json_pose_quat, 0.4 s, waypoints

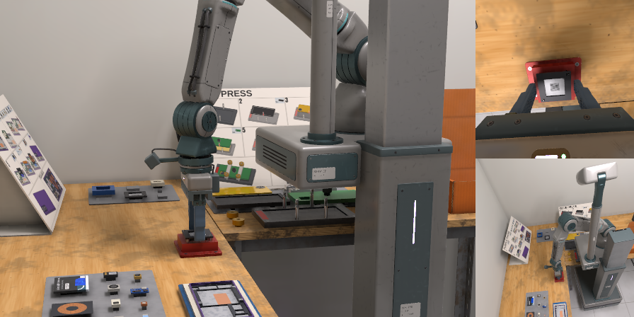R -87 422 42, 1 -1 -100, 100 -8 1, 65. Base. Camera -1507 746 460, 94 -27 -18, -28 -96 0
{"arm": {"position": [-0.087, 0.422, 0.042], "rotation": [0.005, 0.734, 0.679, 0.001], "gripper": 0.065}, "base": [0.000, 0.000, 0.000]}

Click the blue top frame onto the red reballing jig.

{"arm": {"position": [-0.086, 0.422, 0.054], "rotation": [0.004, 0.736, 0.677, 0.003]}, "base": [0.000, 0.000, 0.001]}
